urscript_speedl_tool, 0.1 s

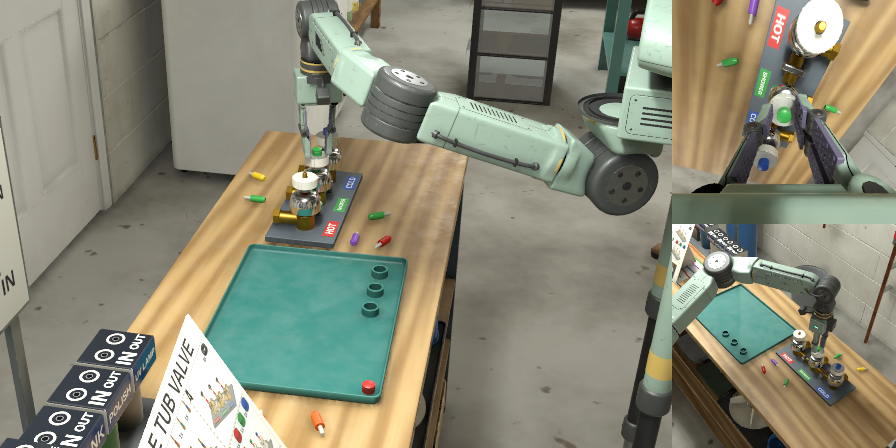R -27 728 1675, 0 100 0, -99 0 -15, 28. Camera 869, 1 47 88, 100 -1 0

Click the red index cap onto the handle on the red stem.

speedl(in_tool([0.003, 0.001, -0.060, 0.00, -0.01, -0.04]), a=5)
rq_move(195)
